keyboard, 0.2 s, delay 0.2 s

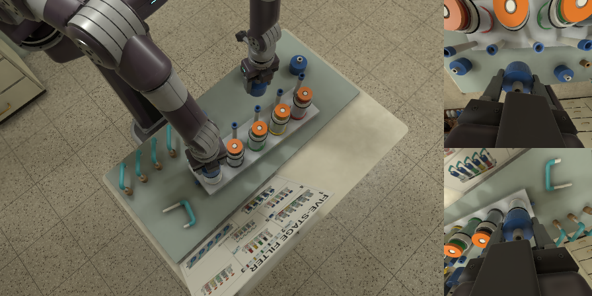R -69 836 239, 0 100 0, -91 0 -41, 57. L 74 833 492, 0 100 0, -91 0 -41, 58. Base. Camera 1854, -4 95 32, 100 4 0

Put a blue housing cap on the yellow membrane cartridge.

R> e23 x10 L> d9 r9 s11 q19 x10
